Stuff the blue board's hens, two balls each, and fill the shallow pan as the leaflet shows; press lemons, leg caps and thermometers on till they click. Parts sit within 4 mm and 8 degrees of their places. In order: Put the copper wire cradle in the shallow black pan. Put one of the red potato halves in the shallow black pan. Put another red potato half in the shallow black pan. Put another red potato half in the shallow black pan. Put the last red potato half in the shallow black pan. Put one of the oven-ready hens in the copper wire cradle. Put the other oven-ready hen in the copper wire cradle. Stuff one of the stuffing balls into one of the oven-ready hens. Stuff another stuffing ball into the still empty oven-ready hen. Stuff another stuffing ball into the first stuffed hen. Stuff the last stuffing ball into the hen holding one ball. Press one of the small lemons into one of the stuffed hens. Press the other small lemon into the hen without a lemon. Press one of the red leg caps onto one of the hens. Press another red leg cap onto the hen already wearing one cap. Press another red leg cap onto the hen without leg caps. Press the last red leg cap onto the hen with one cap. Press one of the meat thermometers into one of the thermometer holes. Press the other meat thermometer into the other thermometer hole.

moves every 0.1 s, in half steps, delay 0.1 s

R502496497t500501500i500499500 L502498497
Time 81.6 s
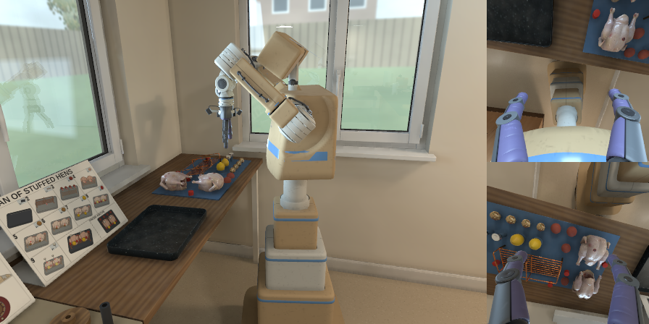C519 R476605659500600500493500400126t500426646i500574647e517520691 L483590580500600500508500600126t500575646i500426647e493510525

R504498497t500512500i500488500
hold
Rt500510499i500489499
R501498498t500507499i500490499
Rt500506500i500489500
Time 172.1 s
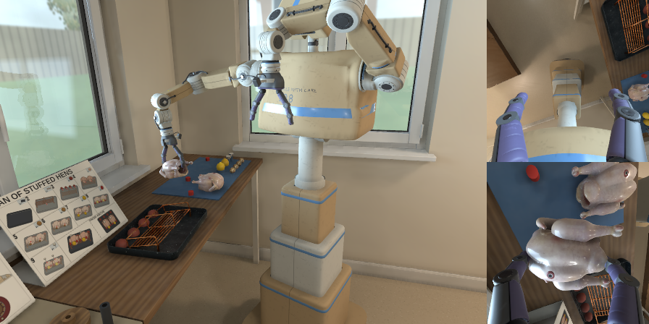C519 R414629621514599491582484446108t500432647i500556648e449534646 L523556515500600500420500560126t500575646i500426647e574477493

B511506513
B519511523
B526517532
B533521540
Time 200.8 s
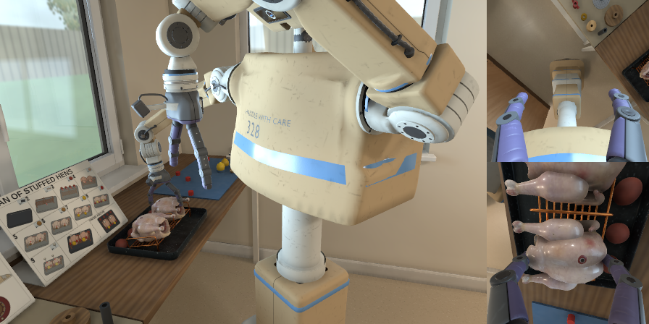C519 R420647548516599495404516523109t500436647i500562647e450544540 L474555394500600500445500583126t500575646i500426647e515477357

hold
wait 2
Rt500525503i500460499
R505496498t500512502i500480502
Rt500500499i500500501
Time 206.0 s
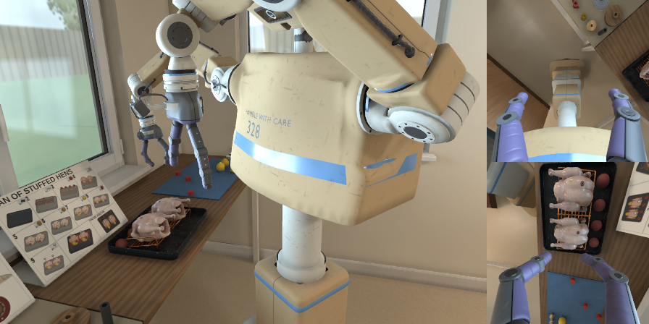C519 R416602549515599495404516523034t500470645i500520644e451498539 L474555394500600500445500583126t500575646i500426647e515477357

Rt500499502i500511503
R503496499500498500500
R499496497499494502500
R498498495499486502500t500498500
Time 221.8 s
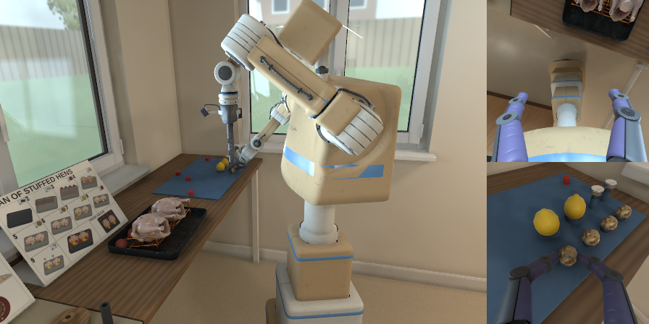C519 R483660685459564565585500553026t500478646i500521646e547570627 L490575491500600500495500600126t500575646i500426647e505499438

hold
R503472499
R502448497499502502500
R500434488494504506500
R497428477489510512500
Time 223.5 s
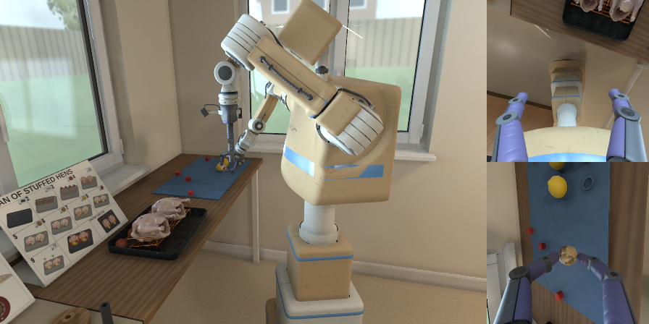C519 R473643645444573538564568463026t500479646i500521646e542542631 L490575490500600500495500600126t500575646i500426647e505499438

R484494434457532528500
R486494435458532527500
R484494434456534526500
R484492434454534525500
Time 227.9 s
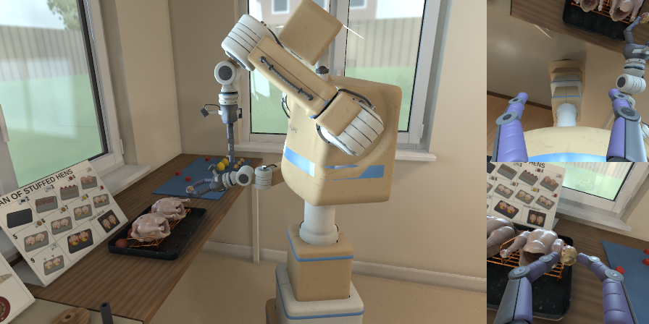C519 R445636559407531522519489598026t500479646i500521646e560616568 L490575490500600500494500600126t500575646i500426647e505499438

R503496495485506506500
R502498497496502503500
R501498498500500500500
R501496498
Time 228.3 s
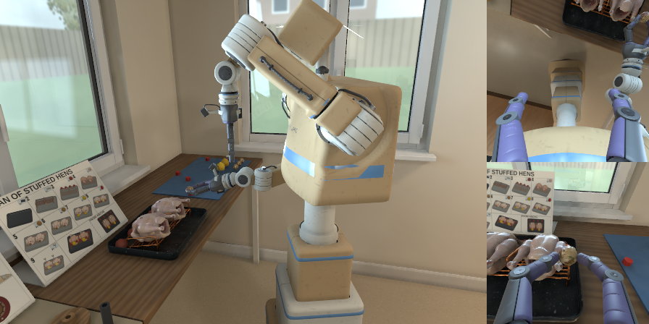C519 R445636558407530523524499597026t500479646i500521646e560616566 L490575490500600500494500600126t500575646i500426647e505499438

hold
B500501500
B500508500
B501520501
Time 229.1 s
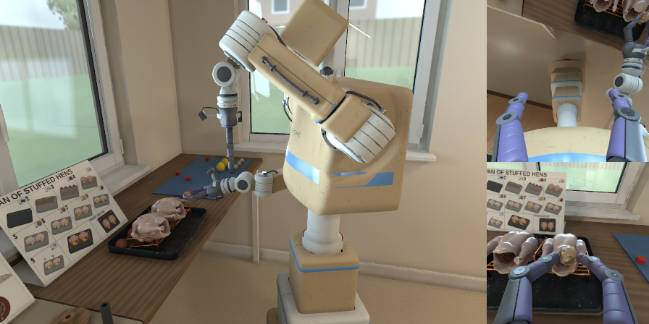C519 R445636537407530522523499597026t500479646i500521646e560616545 L490575470500600500494500600126t500575646i500426647e505499417

B503559501
B503557501
B502550501
B502541501
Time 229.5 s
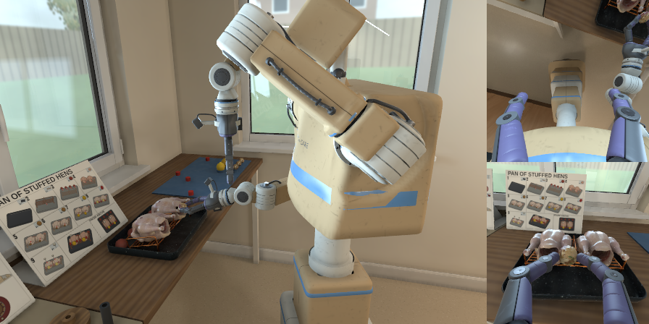C519 R445636513407530522523499597026t500479646i500521646e560616522 L490575445500600500494500600126t500575646i500426647e506499394

B502528500
B501513500
hold
hold
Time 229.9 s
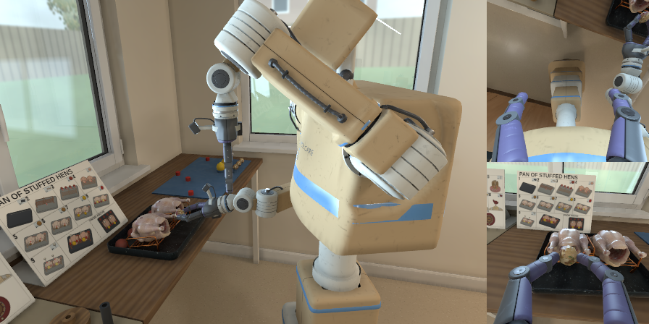C519 R445636505407530522523499597026t500479646i500521646e560616515 L490576438500600500494500600126t500575646i500426647e506499387

hold
hold
R493510496
R484526500
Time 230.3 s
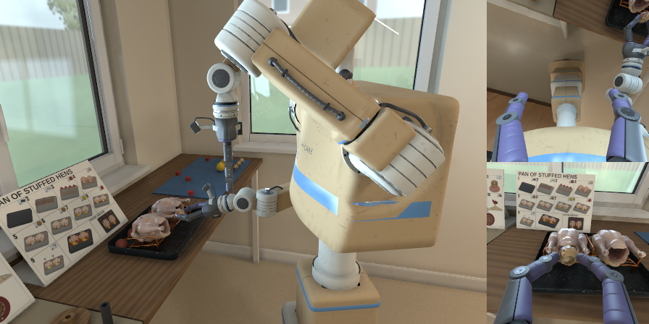C519 R444637506407530522523499597026t500479646i500521646e559616514 L490575438500600500494500600126t500575646i500426647e506499386

R476538505
R471544507498500499500
R467540507499500497500
R464530507
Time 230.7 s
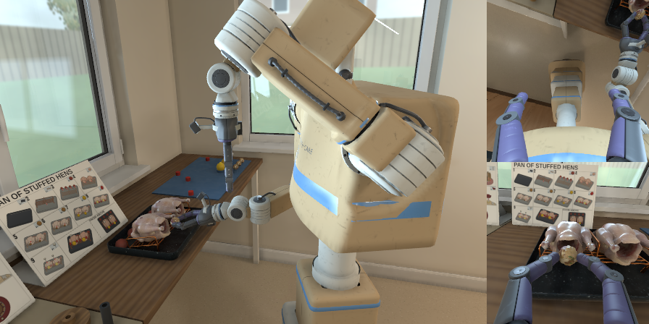C519 R438646507408531522523499597026t500479646i500521646e553616514 L490575438500600500494500600126t500575646i500426647e506499386

R467518507
R472508505
R480504503
R485502503
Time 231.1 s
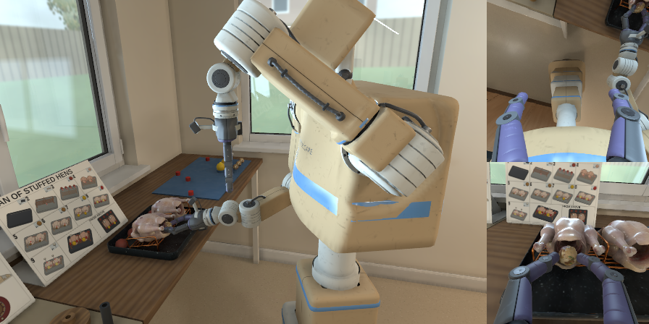C519 R431650509408531522523499597026t500479646i500521646e546616513 L490575438500600500494500600126t500575646i500426647e506499386

hold
hold
R503496499
hold
Rt500506498i500492498
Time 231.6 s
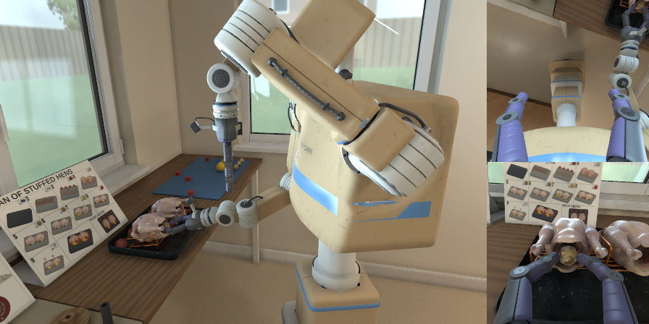C519 R430650509408531522523499597026t500479646i500521646e545616513 L490575438500600500494500600126t500575646i500426647e506499386

R501500498t500505498i500493498
R504502497t500504499i500494499
R506502497t500503499i500495499
R506504497
R505504498t500503499i500495499
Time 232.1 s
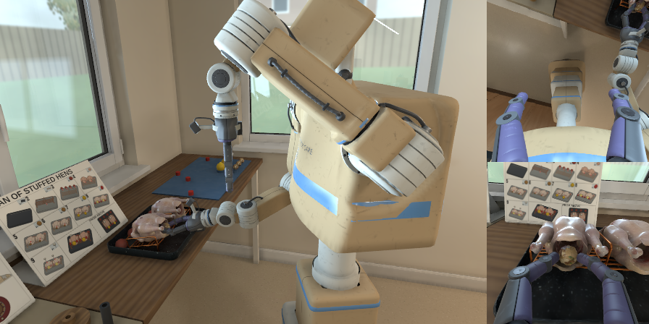C519 R430651509408531522523499597027t500478646i500522647e546616512 L490575438500600500494500600126t500575646i500426647e506499386

R505504498i500496499
R504502497
R504500497i500497499
R501496498
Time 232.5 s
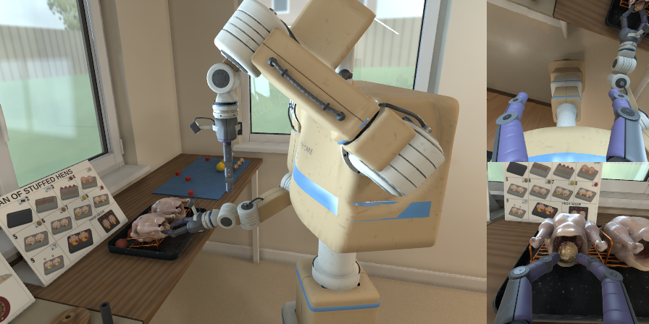C519 R431652509408531522523499597024t500480645i500520647e546616512 L490575438500600500494500600126t500575646i500426647e506499386

R498494499
R497492501t500501500
R497492501
R498490499
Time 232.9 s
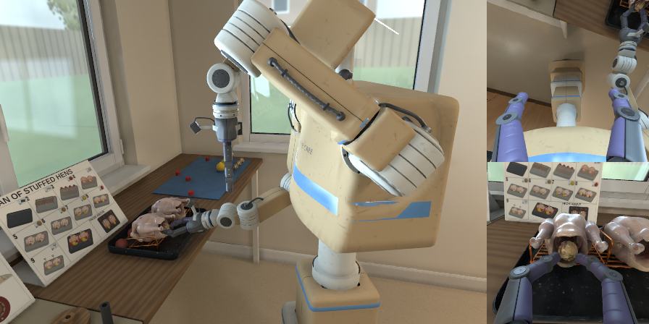C519 R430652509408531522523499597022t500481645i500519646e546616512 L490575438500600500494500600126t500575646i500426647e506499386

R498490499t500501500i500498500
Rt500502501i500498501
Rt500501500i500498500
Rt500501501i500499501
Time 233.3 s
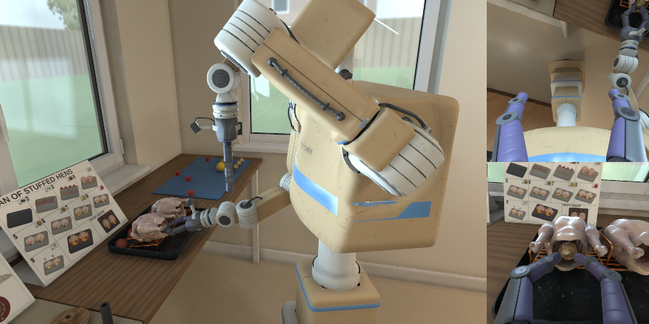C519 R429651509408531522523499597018t500482646i500517646e545616512 L490575438500600500494500600126t500575646i500426647e506499386

Rt500502499i500497499
Rt500499500i500499500
Rt500500501i500501500
Rt500500501
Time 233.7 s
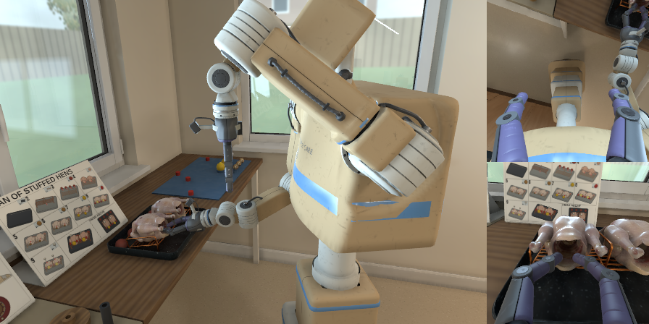C519 R429651509408531522523499597015t500483645i500515646e545616512 L490575438500600500494500600126t500575646i500426647e506499386

Ri500501500
hold
R506494497t500497499i500503500
R522490494
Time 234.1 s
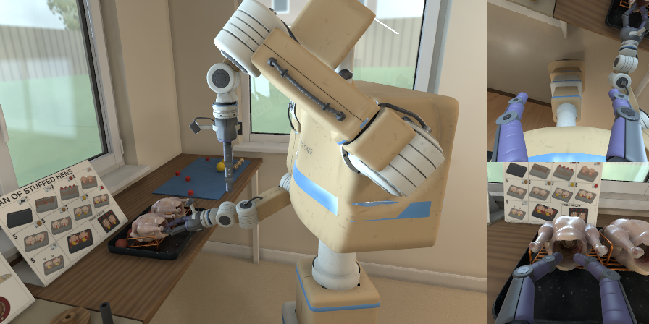C519 R430651509408531522523499597017t500483646i500516646e546616512 L490575438500600500494500600126t500575646i500426647e506499386

R542484491t500496500i500504500
R559474492500502500500
R567468503498504499500t500497500i500503500
R561472539497512498500
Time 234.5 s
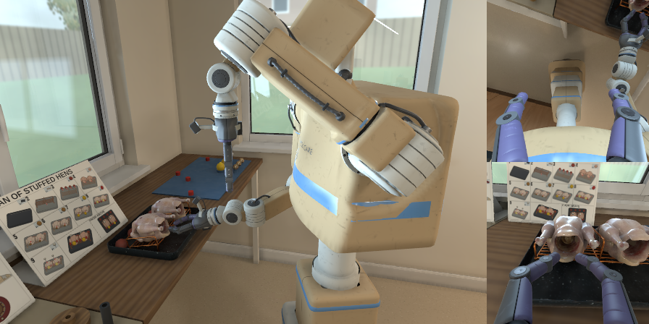C519 R439647508408532523524500597025t500479646i500520646e556616514 L490575438500600500494500600126t500575646i500426647e506499386

R548480577496520495500t500497500i500503500
R538486597496522495500e524492534
R535488606494524494500t500497500i500503500e519490540
R535490606494526494500t500498500e515490536
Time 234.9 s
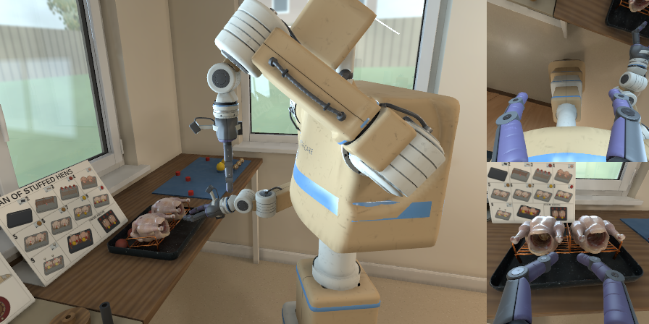C519 R450644526413537534537502593031t500476646i500523646e564614521 L490575438500600500494500600126t500575646i500426647e506499386

R534490608494526494500t500498500i500503500
R533490605495524493500i500502500
R533488605495524493500t500498500i500502500
R533488605494526494500
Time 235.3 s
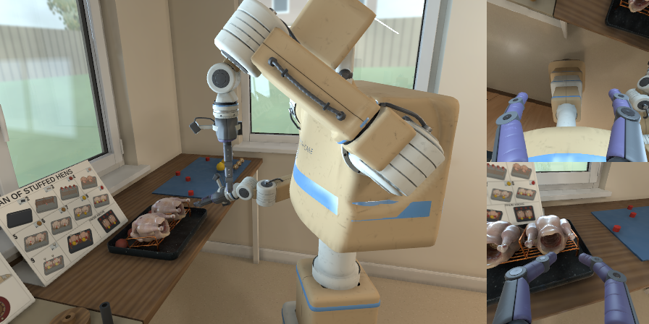C519 R457643550423543547553504584036t500474646i500526646e567611529 L490575438500600500494500600126t500575646i500426647e505499386

R534490608494526494500t500498500i500502500e502486542
R534490608495524493500i500501500e501482547
R533488605495524493500t500499500i500501500e500482541
R534488608493526492500i500501500e497482537
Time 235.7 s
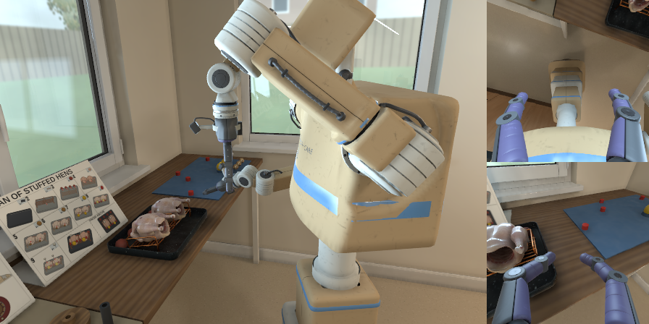C519 R464641575435549558568505573039t500472646i500527647e568608538 L490575438500600500494500600126t500575646i500426647e506499386

R534490604492524493500t500499500e495484534
R533490605494524494500i500501500e491486529
R534488608495524493500e482490524
R533488605495524493500e475494520
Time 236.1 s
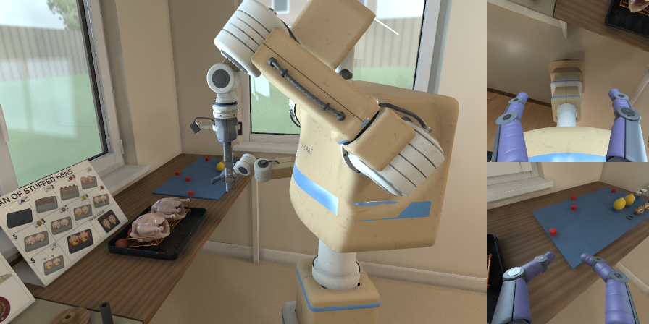C519 R471640599449555566581504559041t500471646i500528647e566605544 L490575438500600500494500600126t500575646i500426647e505499386

R534488608494524494500t500499500i500501500e466494520
R532488603494524494500e461492521
R531488600494524494500e453488527
R528488589494522494500e455486528
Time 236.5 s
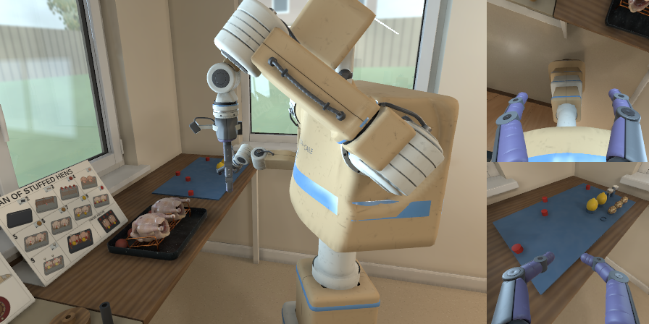C519 R479638623464560572590503543042t500470646i500529647e558603549 L490575438500600500494500600126t500575646i500426647e505499386

R524490573496516495500
R520490562497514496500
R517490551497512496500
R510492526
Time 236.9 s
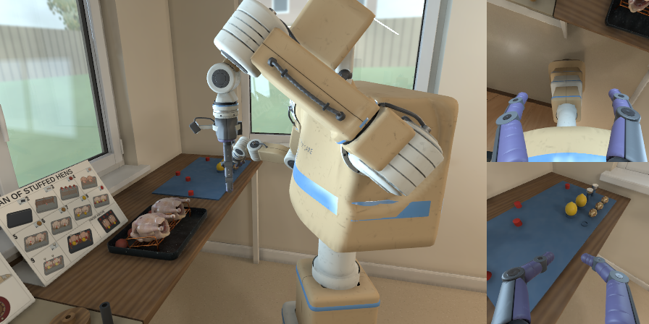C519 R483637639475564573595501531043t500470646i500529647e551600554 L490575438500600500494500600126t500575646i500426647e505499386

hold
hold
hold
B500499500
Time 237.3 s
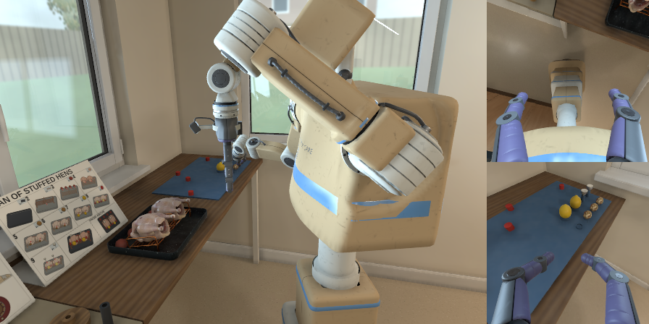C519 R484637641477564573595500530043t500470646i500529647e550599554 L490575438500600500494500600126t500575646i500426647e505499386

B500494500
B499485500
B498475500
B497466500
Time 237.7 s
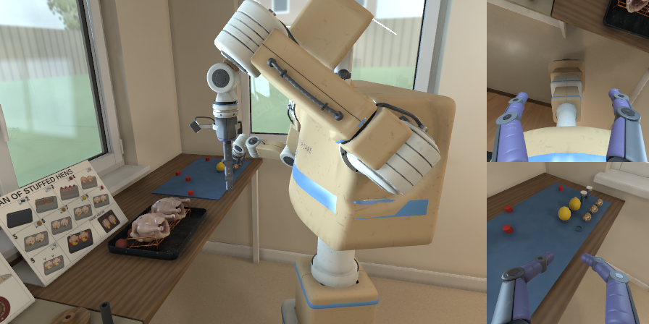C519 R484637647477564573595500530043t500470646i500529647e550599561 L490575444500600500494500600126t500575646i500426647e506499393

B496459500
B496454499
B496449499
B496449500
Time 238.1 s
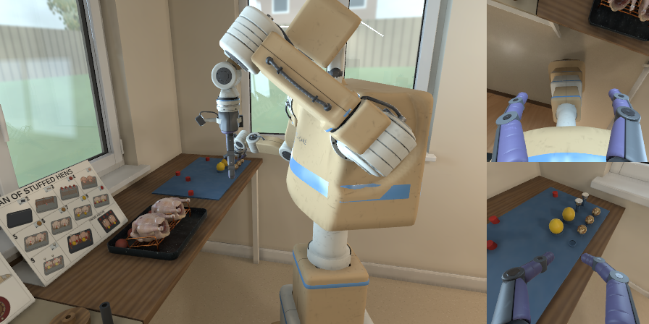C519 R485637668477564573596500530043t500470646i500529647e551599581 L491575465500600500494500600126t500575646i500426647e506499412

B495449500
B496452500
B496457500
B497464499
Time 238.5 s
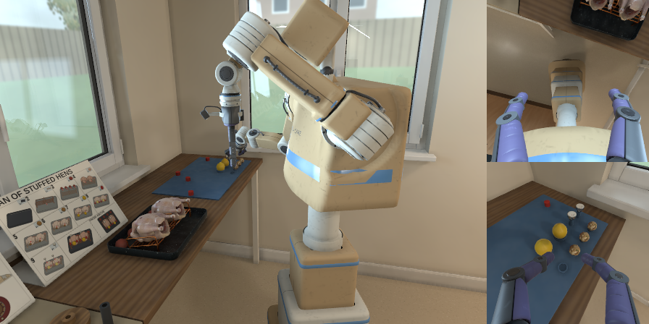C519 R486638689477564573596500530043t500470646i500529647e552599601 L491575486500600500494500600126t500575646i500426647e506499432

B498473499
B498483500
hold
hold
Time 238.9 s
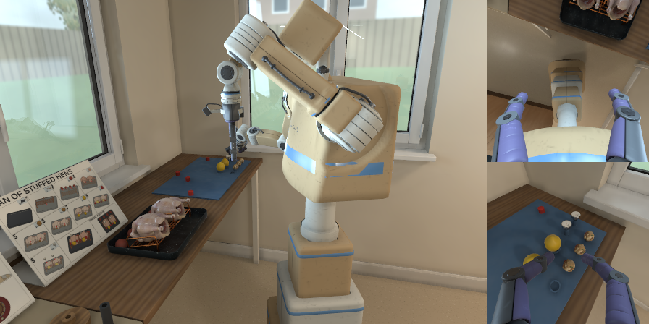C519 R486637697477564573596500530043t500470646i500529647e552599609 L492575494500600500494500600126t500575646i500426647e506499440

hold
hold
hold
hold
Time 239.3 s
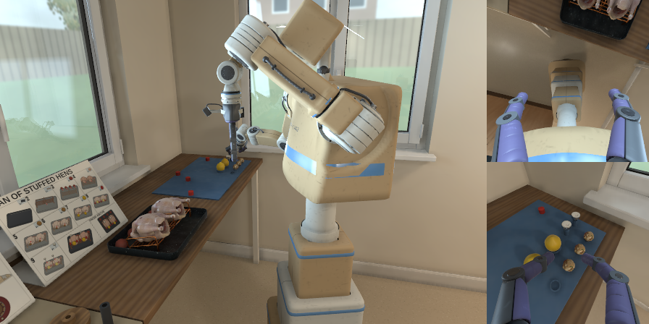C519 R486637697477564573596500530043t500470646i500529647e552599610 L492575494500600500494500600126t500575646i500426647e507499441

hold
hold
R503514499
R503536504
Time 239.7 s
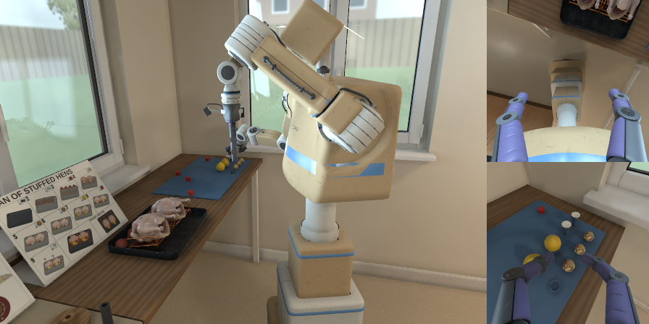C519 R486639697477564573596500530043t500470646i500529647e552599609 L492575493500600500494500600126t500575646i500426647e507499441

R503556506
R503566506500502500500
R503564504
R502552501
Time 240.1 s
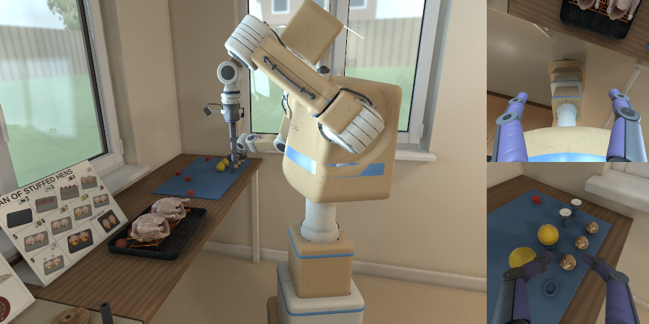C519 R486653699478564573596500529043t500470646i500529647e547600608 L492575494500600500494500600126t500575646i500426647e507499441

R503540499
R504526497
R504512497
hold
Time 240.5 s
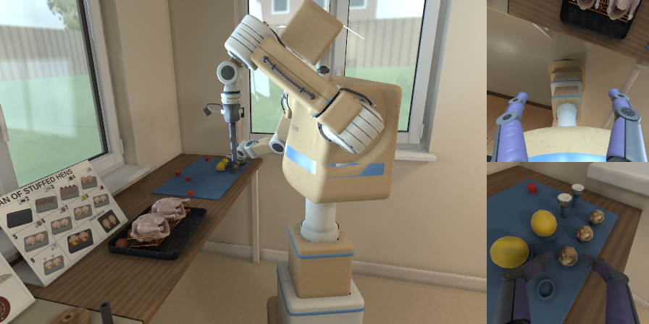C519 R486660699478564573596500529043t500470646i500529647e543600608 L492575494500600500494500600126t500575646i500426647e507499441

R502494497
Rt500506500i500494500
Rt500512500i500488500
Rt500512500i500488500
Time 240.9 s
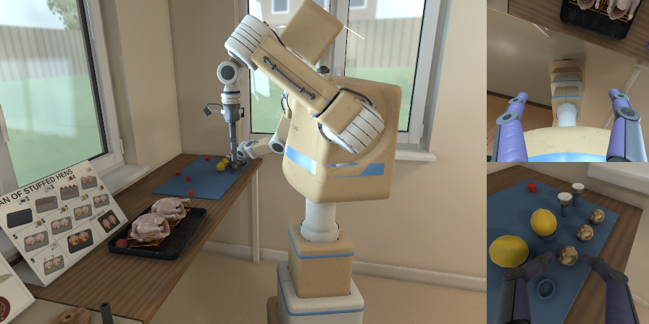C519 R486660699478564573596500529033t500475646i500525647e543600608 L492575493500600500494500600126t500575646i500426647e507499441

Rt500502499i500497499
Rt500503498i500493497
Rt500505498i500490496
Ri500491497
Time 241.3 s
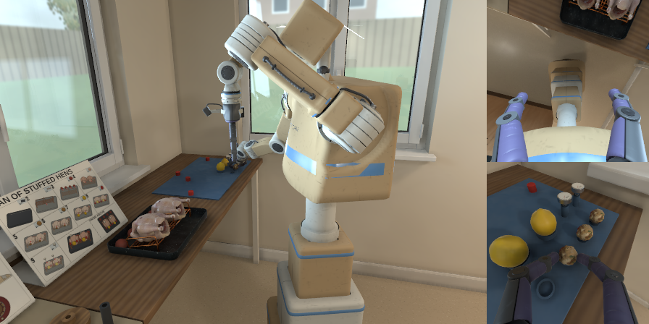C519 R486660699478564573596500529026t500478645i500521646e543600608 L492575494500600500494500600126t500575646i500426647e507499441

hold
Rt500506498i500491498
hold
hold
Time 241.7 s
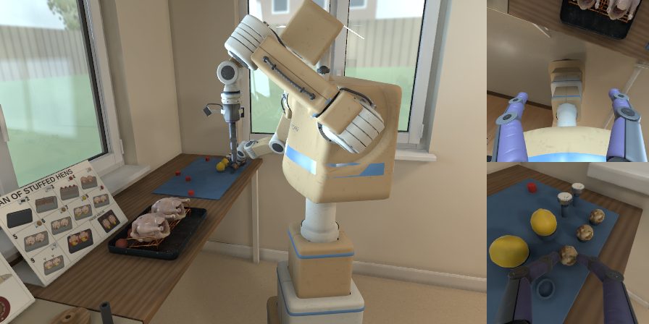C519 R486660699478564573596500529026t500479646i500521646e543600608 L492575494500600500494500600126t500575646i500426647e507499441

R504474497e511496509
R502450497e525496509
R496432491502498501500e527498506
R488426480503494499500e526500503
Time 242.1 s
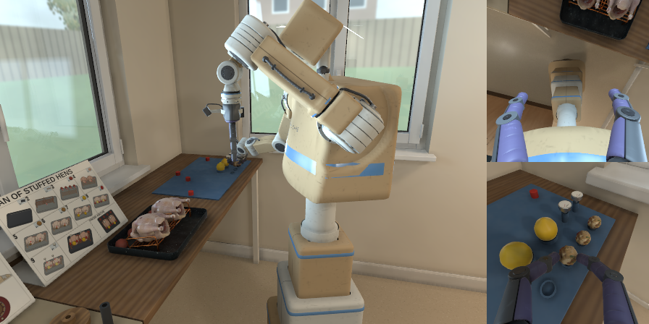C519 R486651698477564574596500529026t500479646i500521646e548600609 L492575494500600500494500600126t500575646i500426647e507499441

R469440453506484497500e523504497
R448460425510476494500e519508490
R439472409510472494500e515508490
R437480403509470496500e511506492
